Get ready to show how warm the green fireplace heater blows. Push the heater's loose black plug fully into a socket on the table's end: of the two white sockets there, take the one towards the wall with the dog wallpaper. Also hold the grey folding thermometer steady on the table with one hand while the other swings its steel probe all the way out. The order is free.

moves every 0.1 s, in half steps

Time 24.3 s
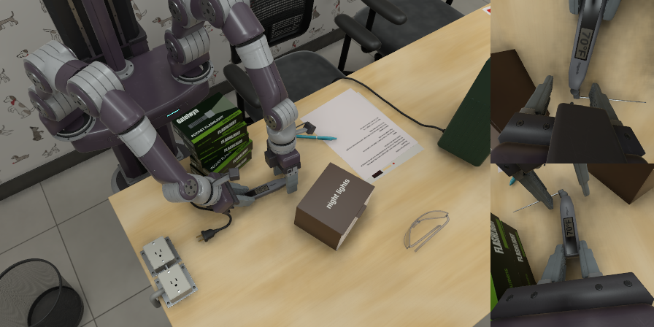C556 R495736382564571530543500410026e420644393 L521736394508598481459520589066e485629442

L547498524497500497482
L541500516
L533500507498500499486
L523500498
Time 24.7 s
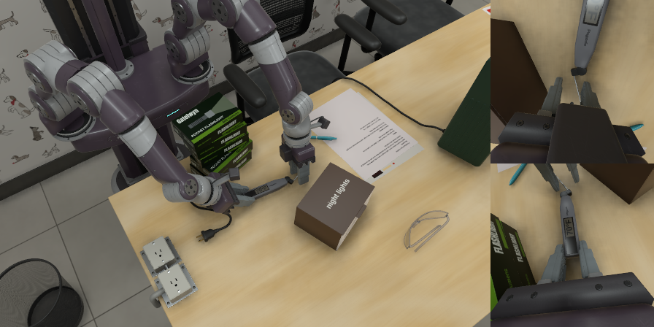C556 R495736382564571530542500409026e420644393 L530737397509597479460522589034e490631444

L513502491501500498490
L508500488
L503500490500500500496
L502500494
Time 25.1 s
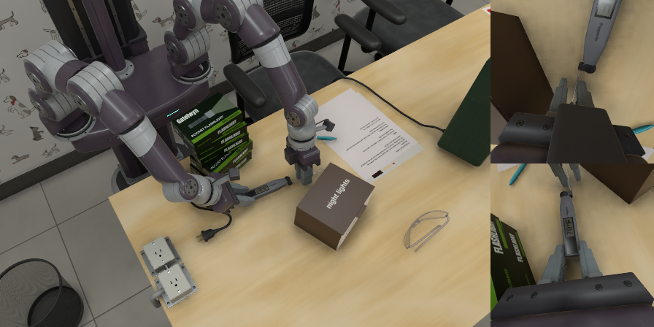C556 R495736382564571530542500409026e420644393 L533737395509597479460522589020e491632442

L501500496
hold
L499498498
hold
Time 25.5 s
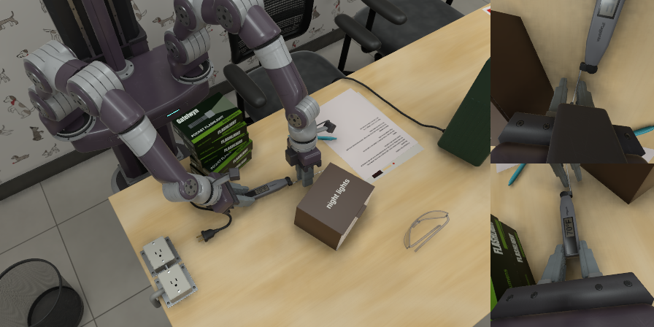C556 R495736382564571529542500409026e420644393 L533738394509597479460522589020e492633442

hold
R498498501501498498515 L483480502
R498496501500498500500 L466464503498500499529
R496476499497498503500 L438464493493500502500
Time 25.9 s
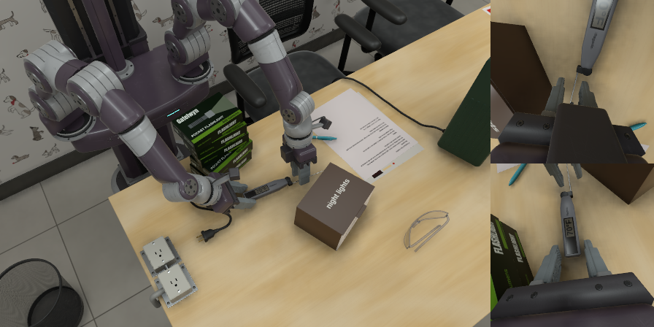C556 R495735382563572530542500409041e420644393 L528733394509597478460524588043e489630443

R494456498493500509500 L416476481490502508500
R490442493487500517500 L409486475487504509500
R483438485483500524500 L417494477487504509500
R473452476480500528500 L438506483492502508500
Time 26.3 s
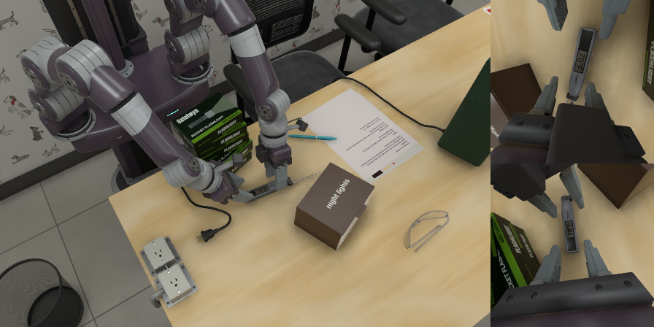C556 R493724380553582522542497409041e418634397 L511731390504595470460529587049e480625445

R467468468477502531500 L461520489495502505500
R465480463477502531500 L481528493497502503500
R465482461476502533496 L492530498499500502476
R463484463476500533500 L498518499
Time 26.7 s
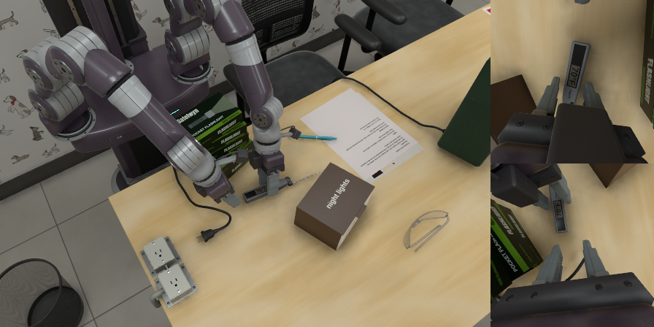C556 R486719372534594507542492410037e417628400 L508737389502595469460529587030e480628443

R463488463474500532500 L501502504
R463494463474502532500 L507486519500496500500
R463498463477502531500 L518476534500492500500
R461502462477502531500 L535474555500484500500
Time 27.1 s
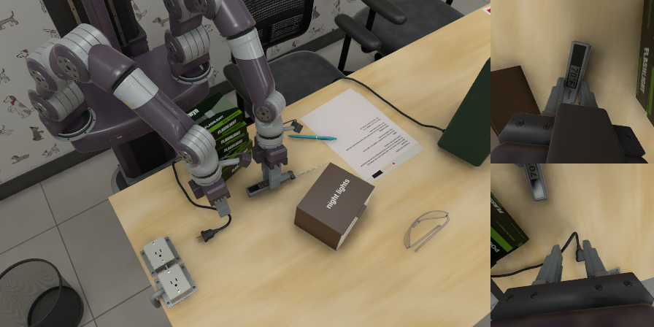C556 R478718364512599491544486411037e418628402 L511734393503595469456529585028e480627445

R461506462476502533500 L547480571500478500500
R462508465476502533500 L557486578500474500500
R465512468477500529500 L564490576500474500500
R474524474482500522500 L570492569501470498500
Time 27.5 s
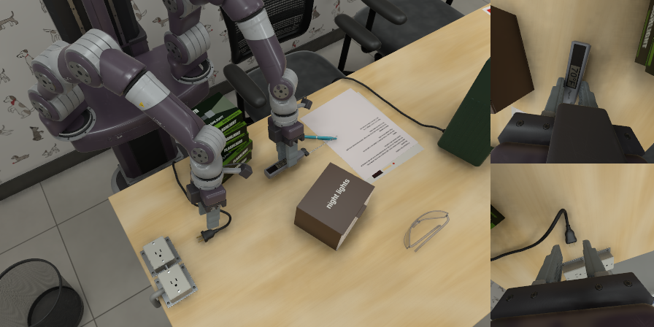C556 R471721357491596475546482413037e422631401 L523731409508595469441530575028e483624454

R484536483487500515500 L576492564502468499500
R490542493 L583494554502468499500
R494536498 L590494542501466498500
R496520501 L594496526501464498500
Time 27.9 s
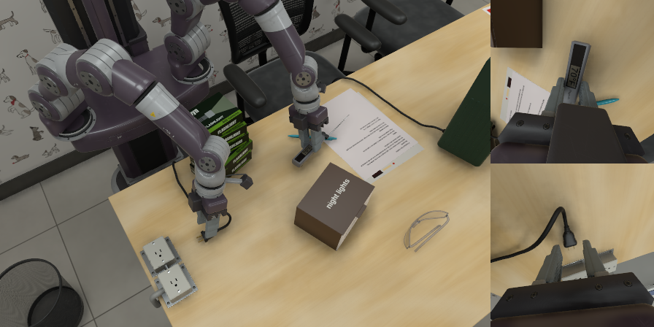C556 R470729355486595472547481414037e426636400 L541731418515595472425529559028e490625458

R498506501 L598496513501466498500
L598498498501468498500
L597500485501468498500
L594500474499468498500
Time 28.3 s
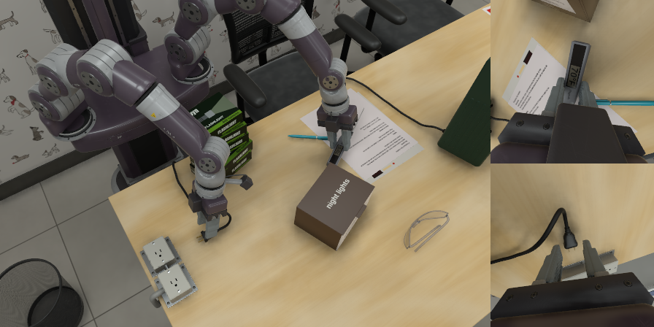C556 R470729355487595471547481414037e426636400 L562731417521595477413529541028e500631456

L591502465499470498500
L587504456499472498500
L582506452499474498500
L573506452499478498500
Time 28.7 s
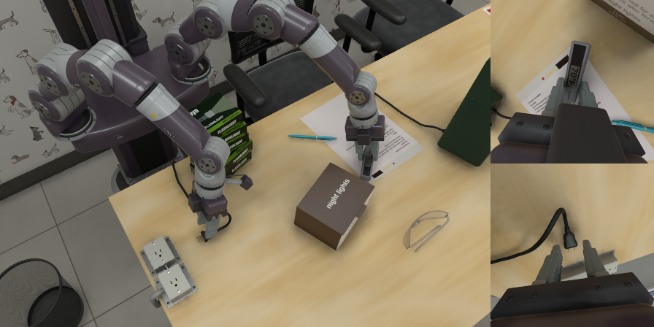C556 R470729355487595471547481414037e426636400 L580733408525595481407529523028e510643449

L563508453499482498500
L546508463499486498500
L530510473499490498500
L522508479499494498500
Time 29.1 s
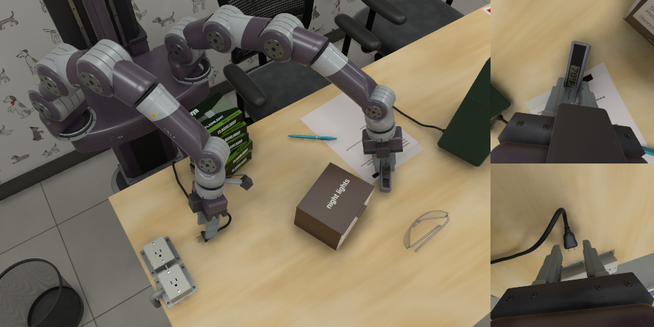C556 R470729355487595471547481414037e426636400 L589735401527595484405529514028e516655444

L517508484501496498500
L509504490
L501502496500498500517
hold
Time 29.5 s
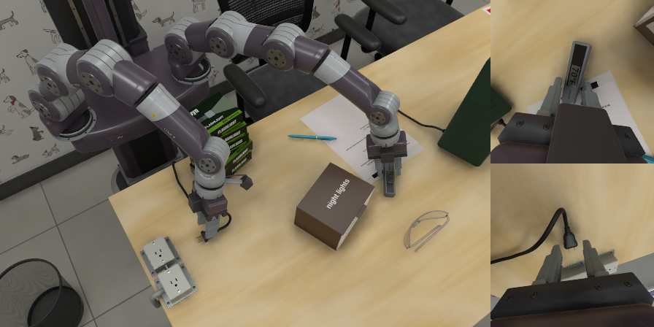C556 R470729355487595472547481414037e426636400 L591736399527595484405529513046e518661442

hold
hold
L498494501
L498478501
L496458501
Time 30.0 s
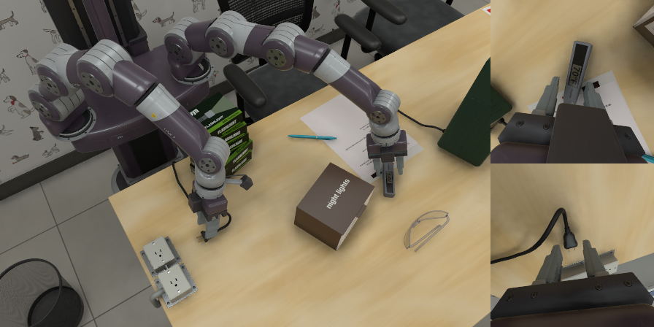C556 R470729355487595472547481414037e426636400 L591735399527595484405529513045e518660442

L483436508
L471424515
L461422522
L456426525
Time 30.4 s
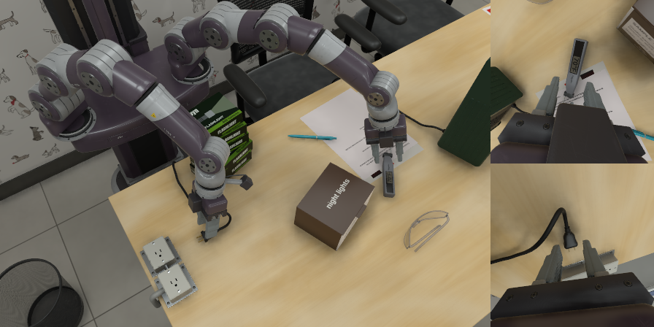C556 R470729355487595472547481414037e426636400 L587721402528595484405530513045e513647445

L458440524
L466454518
L480476511
L493490504
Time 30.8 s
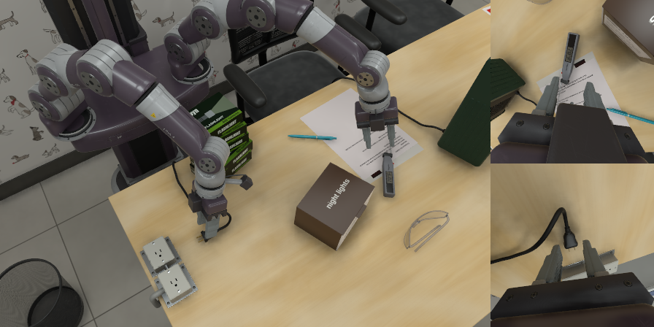C556 R470729355487595472547481414037e426636400 L580712406528595484405530513045e507637449

hold
hold
R503506503500504500500
R507516504499506502500
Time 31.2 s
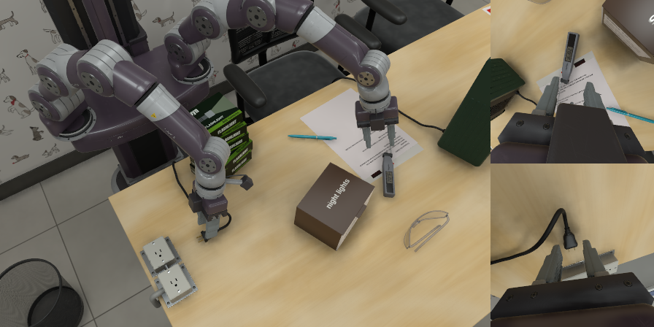C556 R470729355486595472546481414037e427637400 L580712406527595484405529513045e507637449

R506524502
R502526501500502500500
R498522499
R498518501
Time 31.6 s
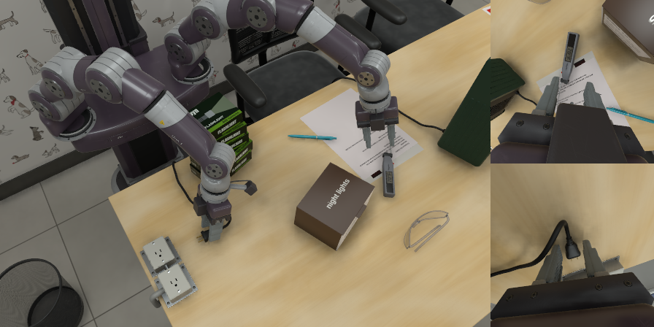C556 R471735355485595472545481413037e429641399 L580712406527595484405529513045e507637449

R498510501
hold
hold
R498498499500500500495
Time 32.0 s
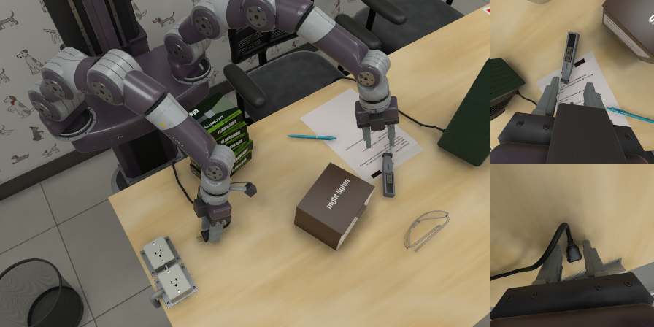C556 R471736356485595472545481413037e430641399 L580712406527595484405529513045e507637449

hold
R498498501500500500495
hold
R498500501500500500495
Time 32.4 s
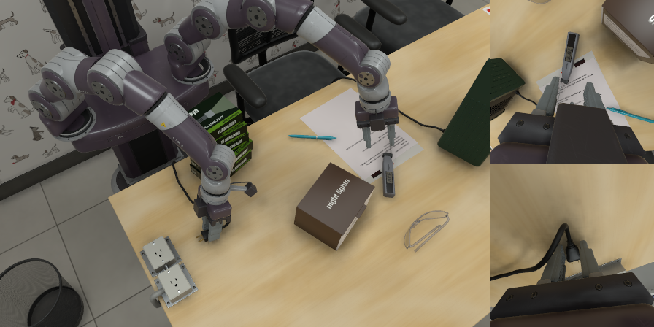C556 R471736356485595472545481413028e430642399 L580712406527595484405529513045e507637449

hold
hold
R498502499501500498495
hold
